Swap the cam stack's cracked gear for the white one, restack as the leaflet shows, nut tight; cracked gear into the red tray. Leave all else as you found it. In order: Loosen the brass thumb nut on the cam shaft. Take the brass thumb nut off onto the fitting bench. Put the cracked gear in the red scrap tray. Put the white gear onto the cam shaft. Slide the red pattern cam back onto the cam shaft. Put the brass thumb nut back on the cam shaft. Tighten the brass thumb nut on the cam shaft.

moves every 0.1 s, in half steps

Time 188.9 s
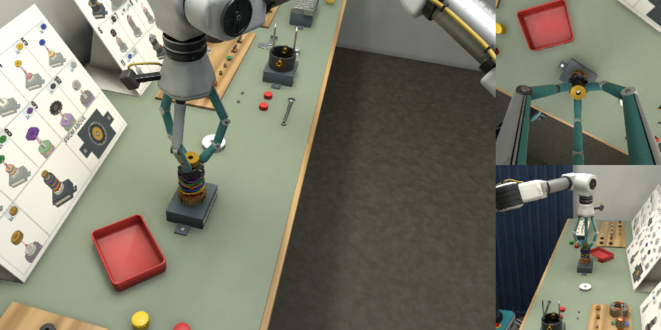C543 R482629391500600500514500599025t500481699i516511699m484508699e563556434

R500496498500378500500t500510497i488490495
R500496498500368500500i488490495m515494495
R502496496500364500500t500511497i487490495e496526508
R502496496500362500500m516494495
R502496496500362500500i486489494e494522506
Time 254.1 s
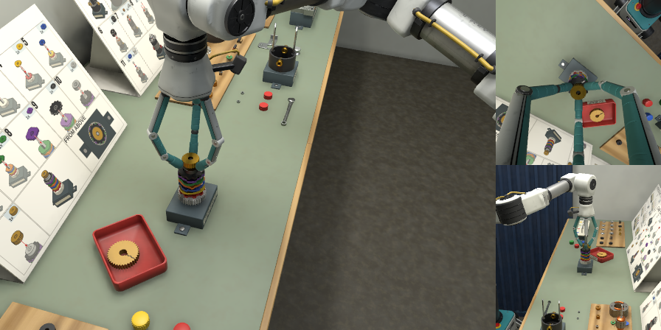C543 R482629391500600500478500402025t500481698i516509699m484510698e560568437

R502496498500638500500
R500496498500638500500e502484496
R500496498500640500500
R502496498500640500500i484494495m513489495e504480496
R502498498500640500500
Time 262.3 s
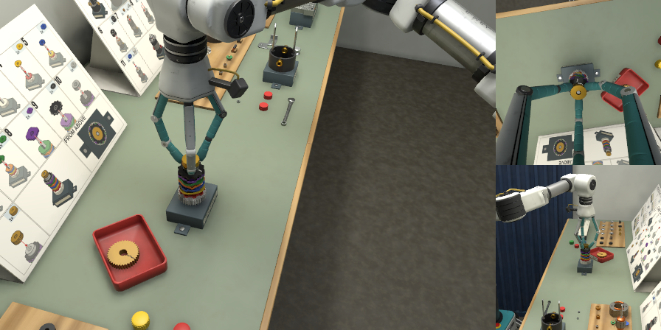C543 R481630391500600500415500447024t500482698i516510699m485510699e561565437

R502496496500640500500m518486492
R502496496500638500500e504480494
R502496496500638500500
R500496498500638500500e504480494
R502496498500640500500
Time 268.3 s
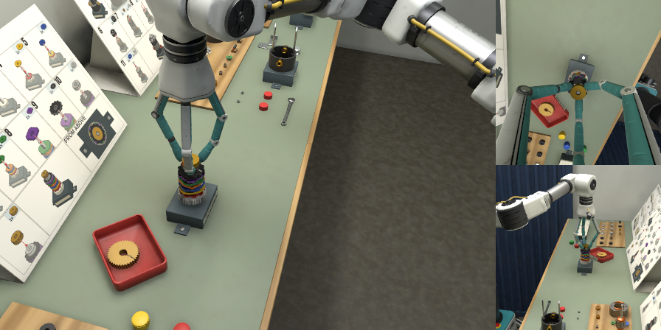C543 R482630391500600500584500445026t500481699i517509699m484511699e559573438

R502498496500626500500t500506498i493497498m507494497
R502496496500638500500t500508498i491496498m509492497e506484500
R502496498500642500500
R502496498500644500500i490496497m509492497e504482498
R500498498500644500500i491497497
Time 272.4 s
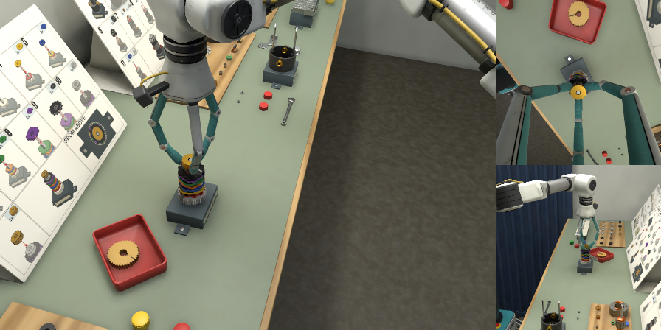C543 R482630391500600500469500595025t500481699i516509699m484510699e563556435

Rt500510498
Ri486494496m512490496
Rt500509497i488495496m510491496
Rt500507498i491497497m507493497
Rt500505499i493499498m505494498
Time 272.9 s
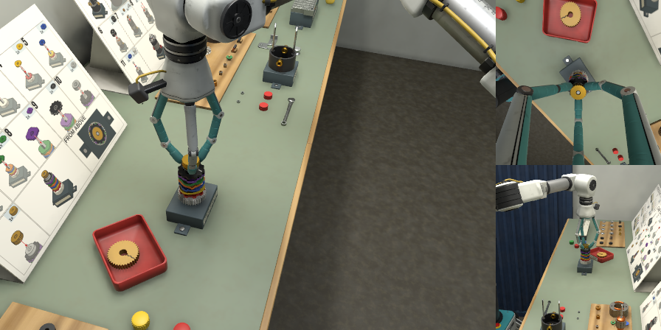C543 R481630391500600500481500598026t500481699i516509699m484510699e563556434

R502498498502502500500t500506499i492498498m506494498
R502498498502512500500t500512496i485493495m514489495
R502498498500522500500t500519493i477488491m522485490
R502498498500530500500
R502496498500530500500i477489491m522485490e504492498
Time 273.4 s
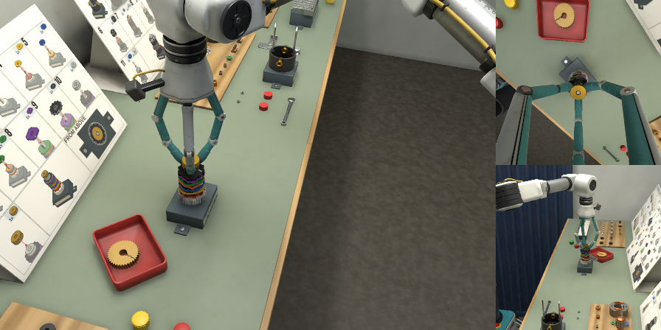C543 R481630391500600500491500600024t500481699i516509699m484509699e563555434

R502496498500522500500t500519494
Ri476489491
hold
Ri475490490m521482490
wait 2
R502496498500512500500t500530488i461482481m535474481
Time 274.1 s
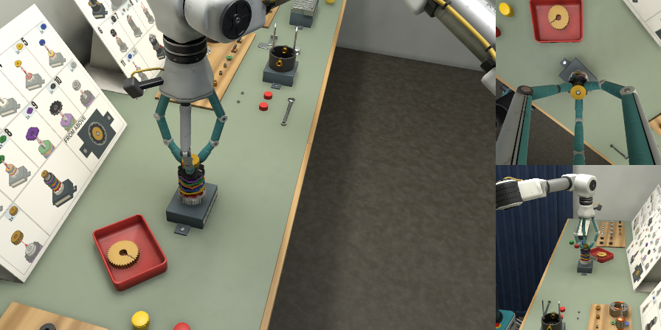C543 R482630391500600500500500600024t500481699i516508699m485510699e563554434

R502496498500522500500t500545478i445473465m551465465
R502496498500530500500t500546477i444472464m552464464
R502496498502532500500i443473463
R502496498502534500500i442474463m549461464
R500496498500532500500i440476463m547460464
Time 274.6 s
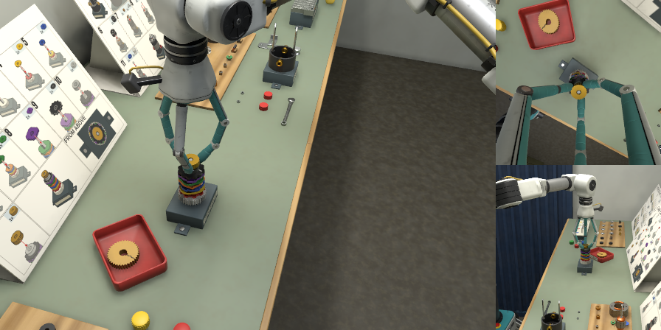C543 R482630391500600500520500598023t500483698i519505698m490513698e563553433

R500496500500524502500
Ri438479463m544457464
hold
Ri437482463m543455464
hold
Ri437483463m542453464
R498496500500506500500
R498496500500514500500t501545478i436484463m542452463
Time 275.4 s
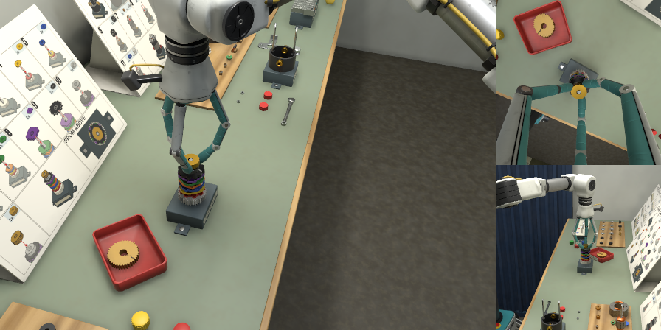C543 R482630391500600500527500596023t500483698i519504698m490513698e564553434

R498496500500518500500
Rt501545478i436486463m541450463
Rt501544478i435487462
hold
Rt501544478i434488462m542451463
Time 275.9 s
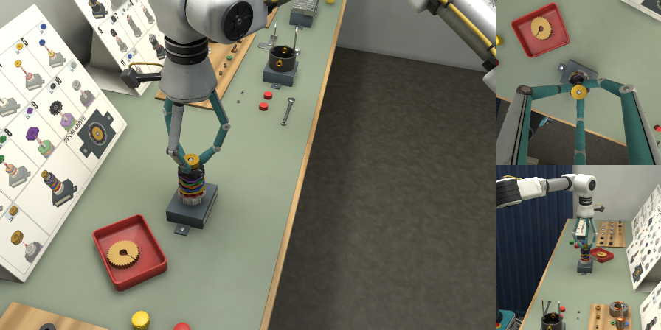C543 R481630391500600500533500594022t500483698i517504698m487512698e564553433

Rt501544478i436489463m543450462
Rt501534485i449486473m541462472
R504494498500496500500t500512496i483496494m514486494
R504490498500488500500t500499500i501500500m500500501
R504480498500486500500i501501500m499500500
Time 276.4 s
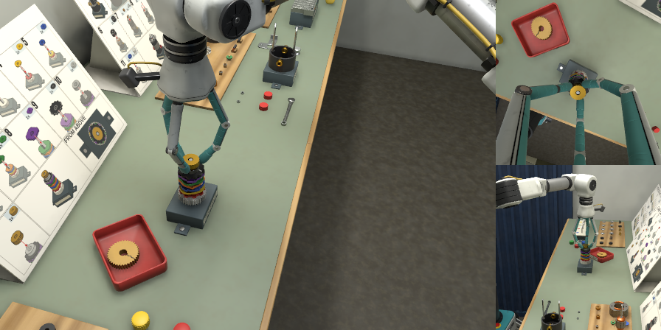C543 R481630391500600500530500595027t500480698i519504698m485513699e564553433

R504464498500488500500t500499500i500502500m498500500e502486494
R508438498502488500500i500502499m498501499
R516420500502484500500t500496500i504504500m494503500
R534414505500482500500t500488501i510509501m489505500
R558418512500480500500t500483501i513512502m485506501
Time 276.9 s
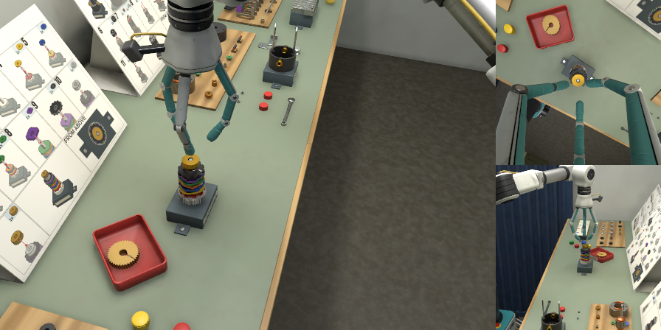C543 R485617392500600500520500598046t500470699i526512699m476517699e566548433

R585428520500478500500t500482501i515512501m484507501
R605436525500478500500t500487500i512509500m487505500e587486547
R613444527500478500500
R609452527500480498500
R585462520500484498500
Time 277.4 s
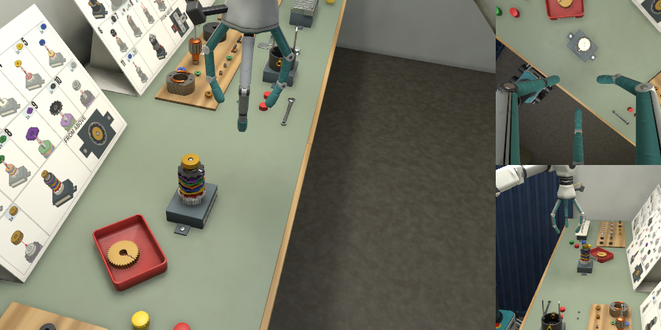C543 R503606397499600500506500600079t500454699i540523699m460523699e583545442

R560472514500488498500
R534484505
hold
hold
hold
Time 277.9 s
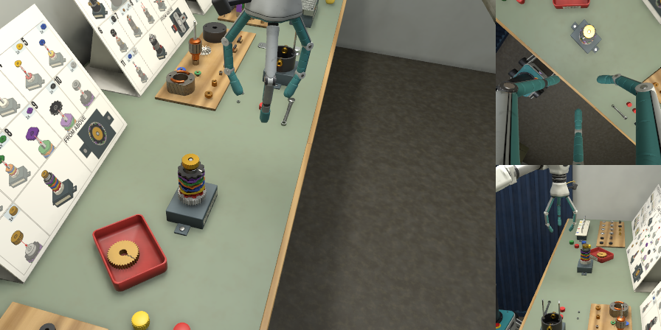C543 R511603400500600500501500600079t500454699i540523699m460523699e589546445

hold
hold
hold
hold
hold
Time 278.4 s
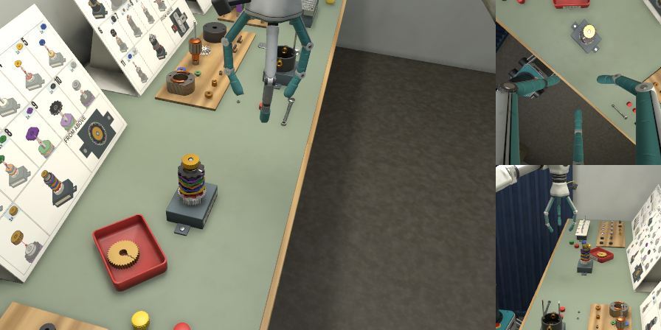C543 R511603400500600500501500600079t500454699i540523699m460523699e589546445

done
